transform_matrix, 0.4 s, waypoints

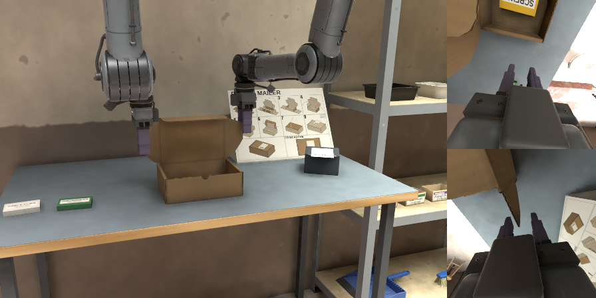R 473 -176 176, -3 0 -100, 100 -6 -3, 40. L 366 175 161, -1 0 -100, -100 0 1, 30. Base. Camera -779 305 467, 92 -30 -26, -31 -95 0
right matrix: 0.061 0.998 -0.031 0.473 0.998 -0.061 -0.001 -0.176 -0.003 -0.031 -1.000 0.176; gripper: 0.040
left matrix: 0.003 -1.000 -0.013 0.366 -1.000 -0.003 -0.002 0.175 0.002 0.013 -1.000 0.161; gripper: 0.030
base: 0.000 0.000 0.000

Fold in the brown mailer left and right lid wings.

right matrix: 0.060 0.998 -0.031 0.473 0.998 -0.060 -0.001 -0.176 -0.003 -0.031 -1.000 0.177
left matrix: 0.016 -1.000 -0.019 0.425 -1.000 -0.016 0.002 0.212 -0.003 0.019 -1.000 0.191
